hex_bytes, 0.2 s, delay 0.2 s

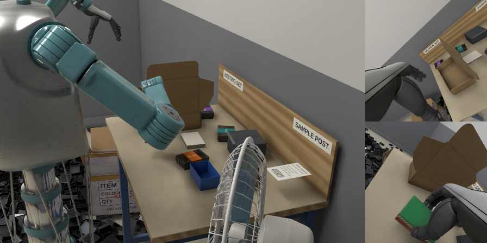R -87 611 1315, 0 100 1, 18 -1 98, 53, tips 16 10 124, 21 78 125, 4 79 125. L -305 340 1569, 0 100 0, -89 0 -45, 96, tips 15 12 123, 21 -106 124, 4 -106 125. Base. Camera 713, 0 40 92, 100 0 0

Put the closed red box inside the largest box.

69873F8027FC8059E898A800800800800800800800800800800800800800800800000800800800800800800800800800800800800
